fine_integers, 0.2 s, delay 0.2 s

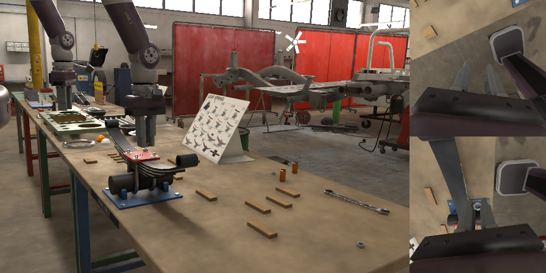R 456 -147 216, 0 0 -100, -99 -13 0, 16. L 338 296 265, -1 0 -100, -55 -84 0, 32. Base. Camera 106 -1016 425, 51 83 -20, 85 -52 2
45616,-14729,21576,-23545,20758,-28,1613,33752,29602,26478,30110,-8940,-157,3177,0,0,0

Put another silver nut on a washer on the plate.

46263,-7777,19869,-29185,11448,-67,0,33752,29596,26476,30103,-8937,-157,3177,-1,-1,-1
